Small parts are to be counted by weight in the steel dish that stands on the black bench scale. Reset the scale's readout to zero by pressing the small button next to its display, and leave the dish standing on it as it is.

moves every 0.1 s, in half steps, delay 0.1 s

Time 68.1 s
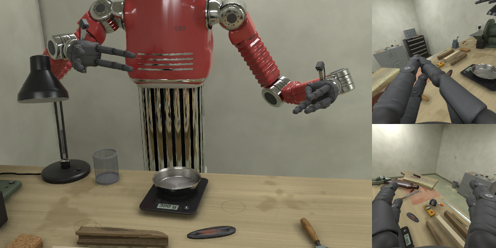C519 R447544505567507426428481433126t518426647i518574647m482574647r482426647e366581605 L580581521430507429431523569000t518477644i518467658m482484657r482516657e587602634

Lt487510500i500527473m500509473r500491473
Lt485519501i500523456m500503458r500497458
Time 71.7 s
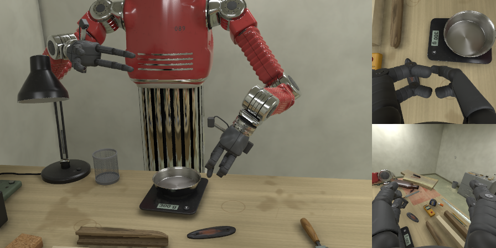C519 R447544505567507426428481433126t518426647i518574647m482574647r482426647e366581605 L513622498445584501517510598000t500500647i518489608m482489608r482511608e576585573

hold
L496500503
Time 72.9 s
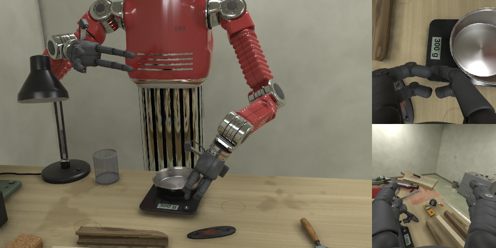C519 R447544505567507426428481433126t518426647i518574647m482574647r482426647e366581605 L497640499445583502517509598000t500500647i518489608m482489608r482511608e564591572

L501518503
L501514503
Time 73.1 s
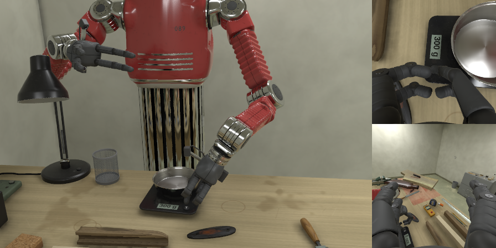C519 R447544505567507426428481433126t518426647i518574647m482574647r482426647e366581605 L496643499445583502518509598000t500500647i518489608m482489608r482511608e563591572

L501510503
L500506500t500499500
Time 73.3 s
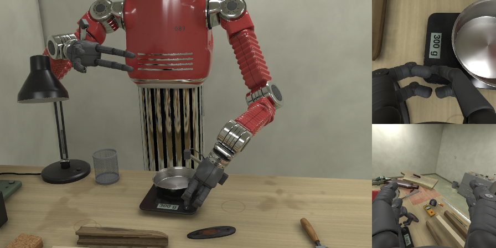C519 R447544505567507426428481433126t518426647i518574647m482574647r482426647e366581605 L496645499445583502518509598000t500500647i518489608m482489608r482511608e562592573

hold
L500502500
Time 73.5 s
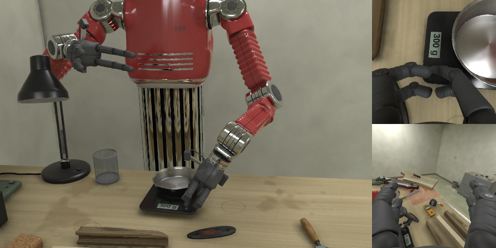C519 R447544505567507426428481433126t518426647i518574647m482574647r482426647e366581605 L496646499445583502518509598000t501500647i518489608m482489608r482511608e562592573

Lt499501500
hold
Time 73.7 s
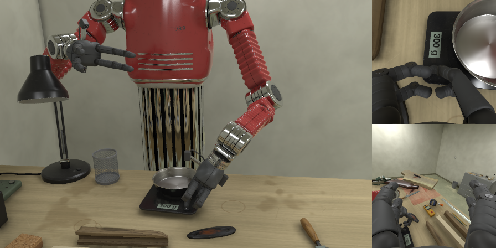C519 R447544505567507426428481433126t518426647i518574647m482574647r482426647e366581605 L496646499445583502518509598000t501499646i518489608m482489608r482511608e562592573

L500500500
L502488501
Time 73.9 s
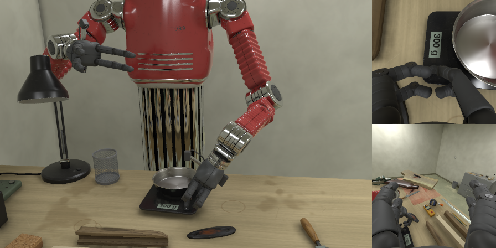C519 R447544505567507426428481433126t518426647i518574647m482574647r482426647e366581605 L496646499445583502518509598000t501499646i518489608m482489608r482511608e562592573

L504474502t499502501
L509452505
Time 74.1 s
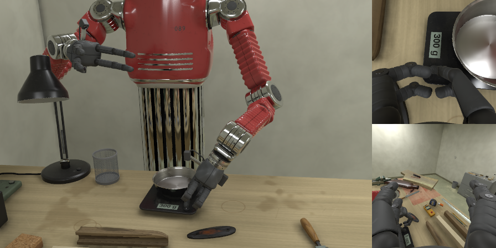C519 R447544505567507426428481433126t518426647i518574647m482574647r482426647e366581605 L496645499445583502517509598000t500499646i518489608m482489608r482511608e563592573

L516432509
L531418515t501499500
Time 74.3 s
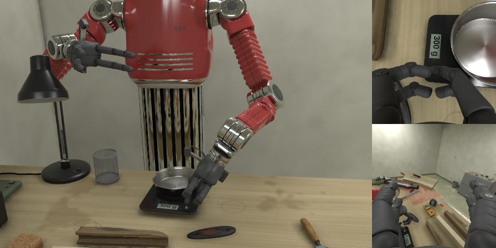C519 R447544505567507426428481433126t518426647i518574647m482574647r482426647e366581605 L497639499445584502517509598000t500501647i518489608m482489608r482511608e566591573

L543414521
L557414525
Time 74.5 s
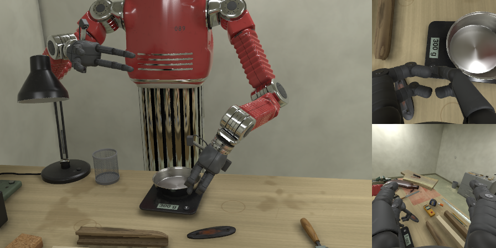C519 R447544505567507426428481433126t518426647i518574647m482574647r482426647e366581605 L500633500445584502517509598000t500501647i518489608m482489608r482511608e568590573

L562422528
L561436529
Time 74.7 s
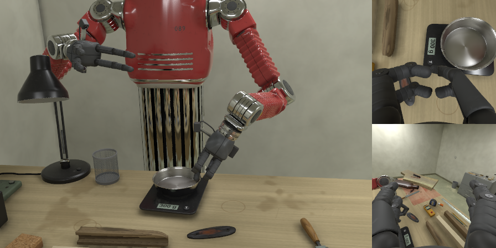C519 R447544505567507426428481433126t518426647i518574647m482574647r482426647e366581605 L505624503445584501517510598000t500500647i518489608m482489608r482511608e574588575

L556450526
L544464520
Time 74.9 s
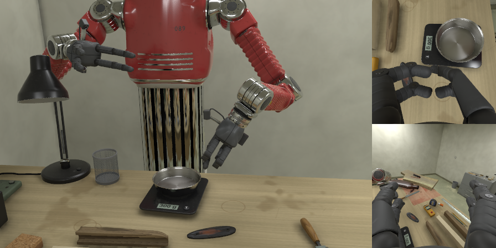C519 R447544505567507426428481433126t518426647i518574647m482574647r482426647e366581605 L513616507445584501517510598000t501500647i518489608m482489608r482511608e582586578

L533474516
L518486510
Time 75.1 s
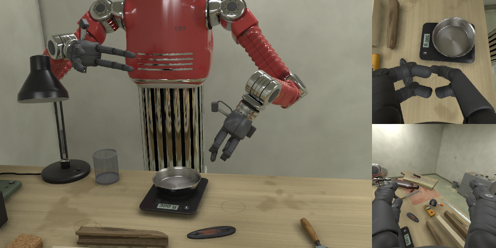C519 R447544505567507426428481433126t518426647i518574647m482574647r482426647e366581605 L517613508445584501517510598000t501500647i518489608m482489608r482511608e584585578

hold
hold
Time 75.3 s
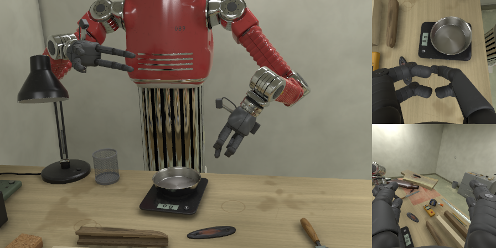C519 R447544505567507426428481433126t518426647i518574647m482574647r482426647e366581605 L519612509445583502517509598000t501500647i518489608m482489608r482511608e586585579

hold
L499498502
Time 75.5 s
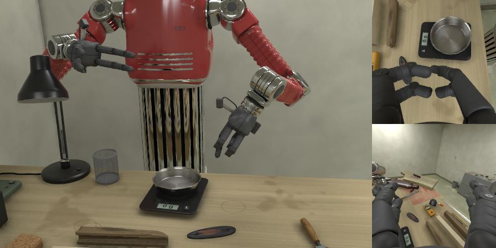C519 R447544505567507426428481433126t518426647i518574647m482574647r482426647e366581605 L519612509445583502517509598000t501500647i518489608m482489608r482511608e586585579

Lt500501500m500500501r500500501
Lt502511503i500497511m500496511r500504511
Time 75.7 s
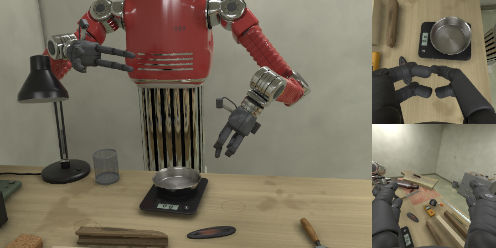C519 R447544505567507426428481433126t518426647i518574647m482574647r482426647e366581605 L519612509445583502517509598000t501500647i518489608m482489608r482511608e586585579

Lt506531507i500480531m500480531r500520531
Lt511555504i500454538m500454538r500546538
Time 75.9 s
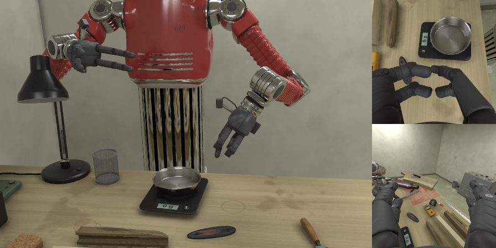C519 R447544505567507426428481433126t518426647i518574647m482574647r482426647e366581605 L519612509445583502517509598000t501502648i518488610m482489611r482511611e586585579

Lt514556499i500444527m500444527r500556527
Lt510541494i500459510m500458510r500542510
